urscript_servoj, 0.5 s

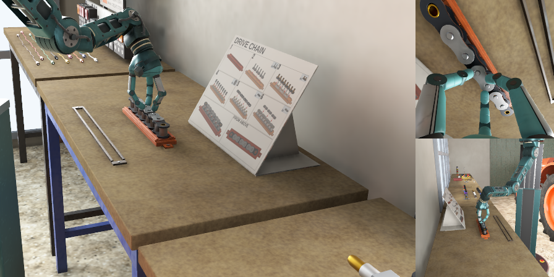R joints 30 35 63 -40 -99 -92, 462 -303 70, -1 1 -100, 56 83 0, 35, tips 0 -33 151, 8 5 151, -30 17 152. Torso joints 743. Base. Camera -1065 -529 551, 94 2 -35, 4 -100 4
servoj([0.5267, 0.6167, 1.0921, -0.7048, -1.7287, -1.6109])
rq_move(195)
set_thumb([0.000, -0.033, 0.151])
set_index([0.008, 0.005, 0.151])
set_middle([-0.030, 0.017, 0.152])
set_torso([0.743])
set_base([0.000, 0.000, 0.0000])

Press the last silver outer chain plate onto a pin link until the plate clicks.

servoj([0.5262, 0.6349, 0.9921, -0.7037, -1.6703, -1.5612])
rq_move(221)
set_thumb([0.000, -0.025, 0.149])
set_index([-0.006, -0.003, 0.142])
set_middle([-0.015, 0.009, 0.146])
set_base([0.000, 0.000, -0.0001])
